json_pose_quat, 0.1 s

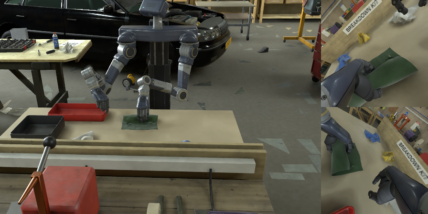R 493 -299 927, 0 1 -100, 71 71 1, 11, tips 15 28 124, 15 65 125, 7 43 74, -10 40 66, -21 40 59. L 425 -90 842, 7 0 -100, -100 -1 -7, 48, tips 15 -15 124, 21 -78 125, 4 -79 125, -13 -79 121, -28 -81 110. Base. Camera 2168 138 1744, -90 -5 -43, -5 100 -1
{"right": {"position": [0.493, -0.299, 0.927], "rotation": [0.000, 0.381, 0.924, 0.003], "gripper": 0.011, "thumb": [0.015, 0.028, 0.124], "index": [0.015, 0.065, 0.125], "middle": [0.007, 0.043, 0.074], "ring": [-0.010, 0.040, 0.066], "little": [-0.021, 0.040, 0.059]}, "left": {"position": [0.425, -0.090, 0.842], "rotation": [0.023, -0.710, 0.703, -0.024], "gripper": 0.048, "thumb": [0.015, -0.015, 0.124], "index": [0.021, -0.078, 0.125], "middle": [0.004, -0.079, 0.125], "ring": [-0.013, -0.079, 0.121], "little": [-0.028, -0.081, 0.110]}, "base": [0.000, 0.000, 0.000]}

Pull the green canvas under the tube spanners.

{"right": {"thumb": [0.015, 0.029, 0.124], "middle": [0.007, 0.044, 0.074], "little": [-0.022, 0.040, 0.058]}, "left": {"rotation": [0.023, -0.710, 0.704, -0.024], "gripper": 0.045, "thumb": [0.015, -0.018, 0.124], "index": [0.021, -0.077, 0.125], "middle": [0.004, -0.078, 0.125], "ring": [-0.012, -0.079, 0.121]}}
